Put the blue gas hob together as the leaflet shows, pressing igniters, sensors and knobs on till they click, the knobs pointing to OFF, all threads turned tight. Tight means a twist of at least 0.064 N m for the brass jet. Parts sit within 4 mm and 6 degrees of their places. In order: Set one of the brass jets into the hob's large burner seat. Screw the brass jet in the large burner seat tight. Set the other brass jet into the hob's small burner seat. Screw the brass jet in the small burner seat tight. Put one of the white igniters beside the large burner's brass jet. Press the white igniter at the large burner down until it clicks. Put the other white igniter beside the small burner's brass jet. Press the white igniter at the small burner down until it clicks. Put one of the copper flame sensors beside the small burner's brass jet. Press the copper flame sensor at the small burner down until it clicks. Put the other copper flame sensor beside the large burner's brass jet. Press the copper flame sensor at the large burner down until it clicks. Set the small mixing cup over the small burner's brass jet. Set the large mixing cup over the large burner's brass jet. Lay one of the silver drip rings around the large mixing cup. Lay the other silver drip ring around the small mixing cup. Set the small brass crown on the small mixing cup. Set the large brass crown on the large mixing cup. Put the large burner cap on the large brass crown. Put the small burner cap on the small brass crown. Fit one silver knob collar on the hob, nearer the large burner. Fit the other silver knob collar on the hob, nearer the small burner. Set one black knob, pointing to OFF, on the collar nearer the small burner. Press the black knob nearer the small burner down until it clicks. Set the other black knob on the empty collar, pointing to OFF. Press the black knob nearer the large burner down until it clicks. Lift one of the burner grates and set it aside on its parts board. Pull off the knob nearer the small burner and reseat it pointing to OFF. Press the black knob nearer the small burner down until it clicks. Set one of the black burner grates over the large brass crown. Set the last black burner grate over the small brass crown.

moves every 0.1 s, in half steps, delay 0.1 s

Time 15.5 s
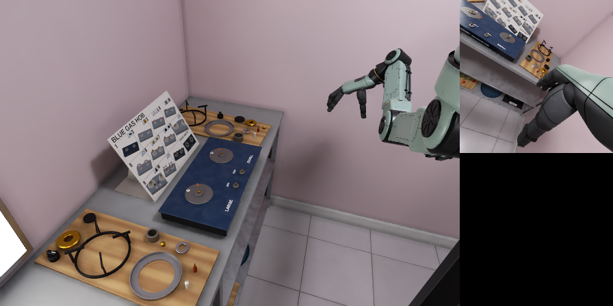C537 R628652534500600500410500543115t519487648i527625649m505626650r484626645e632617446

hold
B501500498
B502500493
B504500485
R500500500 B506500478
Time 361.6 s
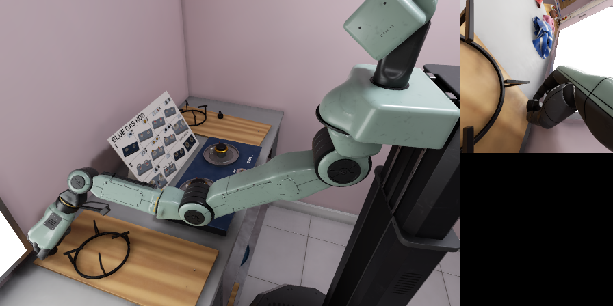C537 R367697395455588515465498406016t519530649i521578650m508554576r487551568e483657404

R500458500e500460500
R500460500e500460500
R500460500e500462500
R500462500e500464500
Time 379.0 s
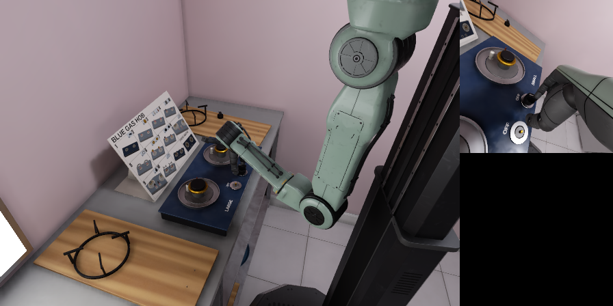C537 R515684479501600502545498589026t519525648i520587650m508552589r487548579e567643392

R502530499
R501538497
R501544497i499503501
Ri499504501
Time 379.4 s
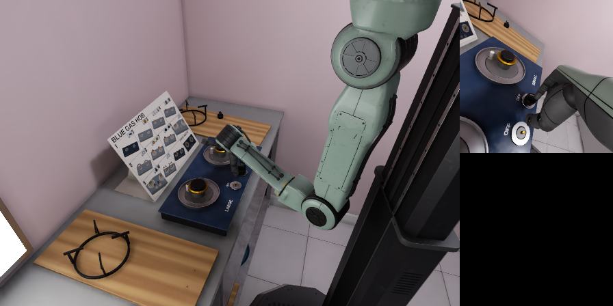C537 R515685479501600505545495589024t519525648i520584649m508552589r487548579e568643391

R499542498i499505502
Ri499506502
Ri499507502
R498538497i499508503
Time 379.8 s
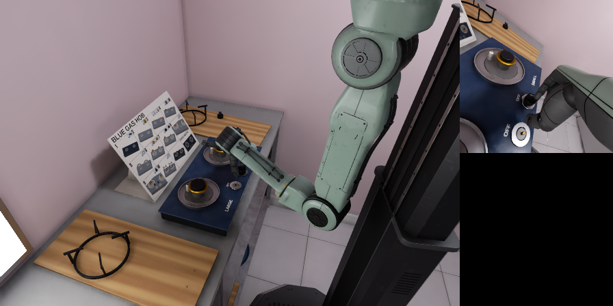C537 R515685479502600507545493589024t519525648i520583648m508552590r487548579e568643391

R498518497i499509503
R497498495i499509503
R491482477489492502500
R481472453490486503500
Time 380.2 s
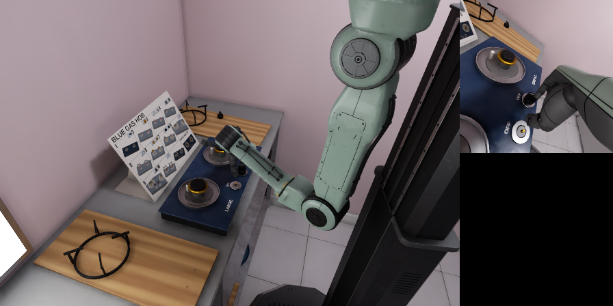C537 R514684478502600503544496590028t519525648i519591651m508552590r487548579e568644391

R473480428494480501500i500497499
R466496413498476501500i500495498
R464506412498474501500
R464508421498476501500
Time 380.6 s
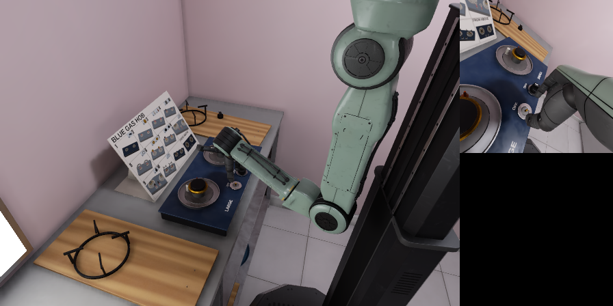C537 R509680463501600501531499595027t519525648i519589651m508552590r487548579e573643388

R473508439500480500500i500499500
R484504458500486500500
R492502479
hold
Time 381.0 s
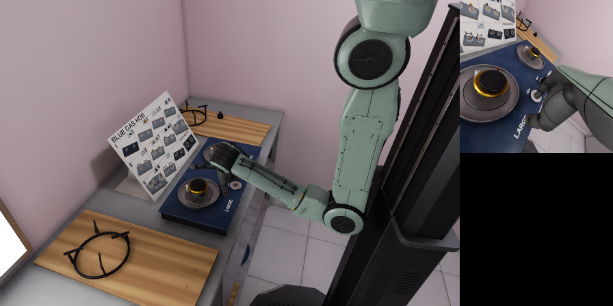C537 R503682450501600502517498599026t519525648i519587650m508552590r487548579e579643387

hold
R498500501
hold
hold
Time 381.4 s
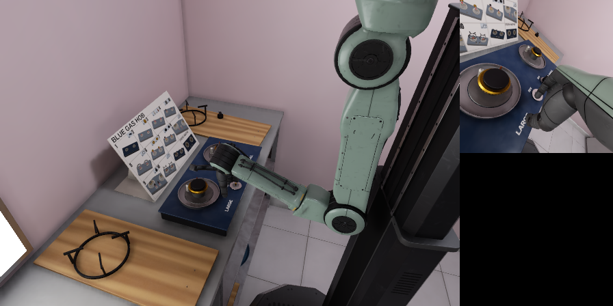C537 R502682449501600501516499599026t519525648i520587650m508552590r487548579e580643387

B499500498
B497500493
B493500485
B489500477
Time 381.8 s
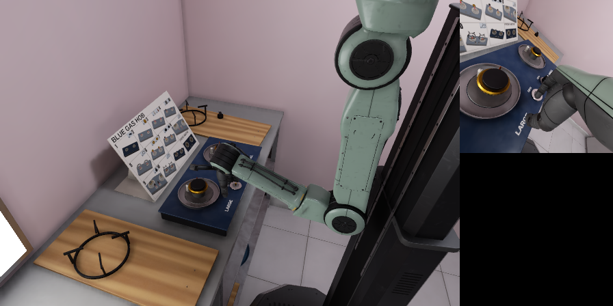C537 R504682450501600501518499598026t519525648i520587650m508552590r487548579e581643387

B485500470
B482501463
R503500501 B479501456
B476501451
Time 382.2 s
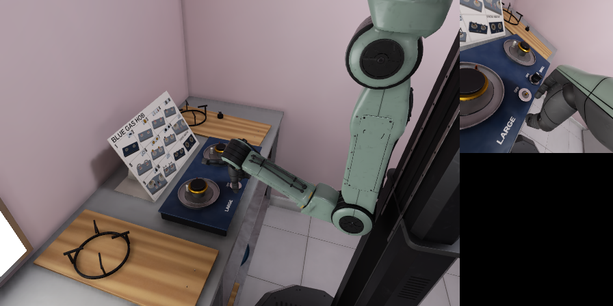C537 R517682456501600501527499596026t519525648i520587650m508552590r487548579e589643386

B474501447
R503498500 B472502442
B470502437
B468502436
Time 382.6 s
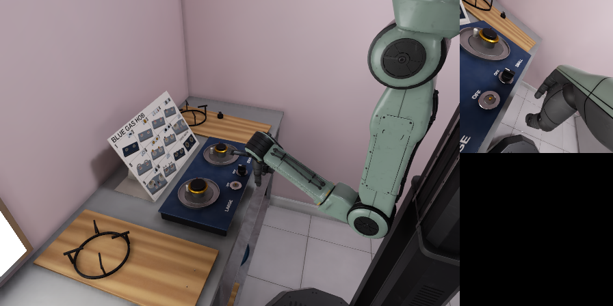C537 R542682465501600501543499590026t519525648i520587650m508552590r487548579e600643383

B468502435
B467502434
B467502434
B468503434
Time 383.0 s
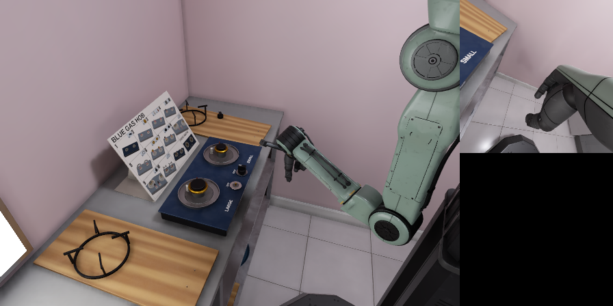C537 R572682469501600501560499580026t519525648i520587650m508552590r487548579e613643377

B469503436
B470502441
B471502446
R498500499 B473502448
